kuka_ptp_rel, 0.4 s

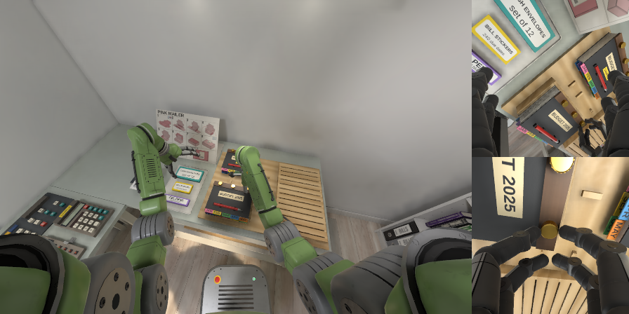R joints -20 9 22 81 111 151 138, 495 -77 121, -1 -11 -99, 100 -7 0, 20, tips 18 -18 147, 18 18 147, -18 9 144, -18 -10 143. L joints 15 3 48 71 144 143 -112, 570 240 235, 24 -28 -93, 59 -72 37, 126, tips 18 74 147, 18 -74 147, -18 -74 147, -18 74 147. Torso joints 798. Base. Camera 111 0 840, 63 -1 -77, -1 -100 0

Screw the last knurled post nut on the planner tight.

R: PTP_REL {A1 0.17, A2 -3.42, A3 3.83, A4 -0.06, A5 9.54, A6 -10.97, A7 -41.53}
R: GRIP(28.0)
R: SET_thumb({thumb_x 0.0, thumb_y -4.0, thumb_z -0.5})
R: SET_index({index_x 0.0, index_y 1.8, index_z -0.1})
R: SET_middle({middle_x 0.0, middle_y 10.7, middle_z 2.5})
R: SET_ring({ring_x 0.0, ring_y -7.5, ring_z 2.4})
